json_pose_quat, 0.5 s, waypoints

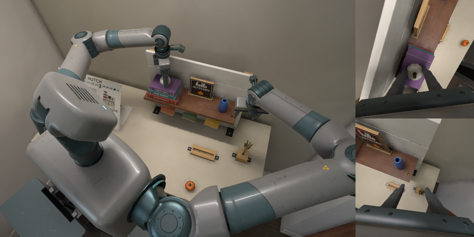R 633 -180 363, 27 15 -95, 50 -86 0, 70. L 589 242 355, -1 0 -100, -67 -74 0, 53. Base. Camera 9 -317 1200, 43 36 -83, 62 -79 -2
{"right": {"position": [0.633, -0.180, 0.363], "rotation": [0.038, -0.954, -0.259, -0.150], "gripper": 0.070}, "left": {"position": [0.589, 0.242, 0.355], "rotation": [0.001, 0.932, -0.362, -0.004], "gripper": 0.053}, "base": [0.000, 0.000, 0.000]}

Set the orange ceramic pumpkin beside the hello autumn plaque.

{"left": {"position": [0.588, 0.242, 0.356], "rotation": [0.001, 0.932, -0.362, 0.000], "gripper": 0.072}}
